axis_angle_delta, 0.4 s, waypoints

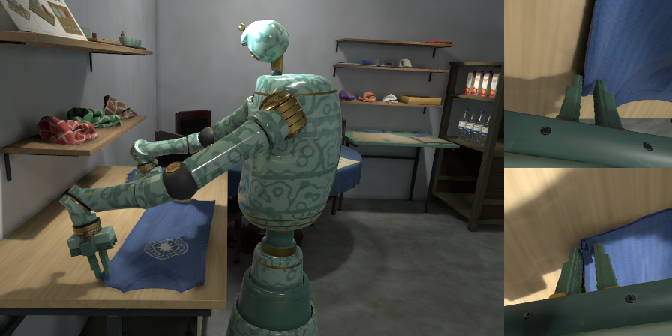R 500 -338 829, -28 1 -96, -96 0 28, 16. L 521 287 829, -24 -1 -97, -97 -1 24, 16. Base. Camera 186 1241 1397, -6 -96 -26, -100 5 5

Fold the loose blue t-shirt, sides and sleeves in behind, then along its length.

right position: 0.0 0.0 0.0; gripper: 2.4
left position: 0.0 -0.1 0.0; gripper: 2.4
base: 0.0 0.0 0.0
